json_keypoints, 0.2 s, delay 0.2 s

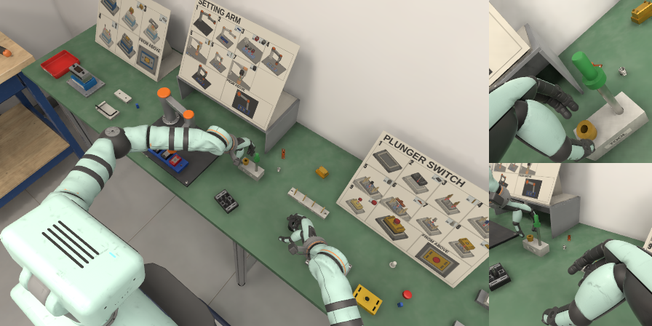R 461 -132 145, -17 67 -73, 97 25 0, 35, tips 13 7 105, 12 72 106, 5 36 62. L 617 141 66, -1 -14 -99, -100 0 1, 38, tips 13 -14 104, 20 -65 105, 5 -64 105. Base. Camera 96 -277 1089, 41 34 -85, 63 -78 0
{"right": {"points": [481.5, -212.3, 231.9, 434.2, -139.3, 144.8, 487.5, -125.4, 144.9], "thumb": [12.7, 6.5, 104.5], "index": [12.3, 71.9, 105.6], "middle": [5.3, 36.5, 62.0]}, "left": {"points": [617.3, 157.6, 184.5, 587.6, 141.1, 65.8, 645.8, 141.1, 65.5], "thumb": [12.8, -13.9, 104.1], "index": [19.8, -65.0, 105.2], "middle": [5.4, -64.4, 105.0]}, "base": [0.0, 0.0, 0.000]}

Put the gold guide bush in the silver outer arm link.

{"right": {"points": [481.2, -212.2, 232.1, 434.0, -139.3, 144.9, 487.2, -125.4, 145.0], "thumb": [12.6, 6.4, 104.5], "index": [12.7, 72.8, 105.6], "middle": [5.3, 36.3, 61.3]}, "left": {"points": [617.7, 155.4, 167.7, 588.6, 139.0, 48.8, 646.6, 139.0, 48.8], "thumb": [12.9, -14.4, 104.2], "index": [19.7, -65.1, 105.1], "middle": [5.4, -64.5, 105.1]}, "base": [-0.1, -0.2, 0.000]}
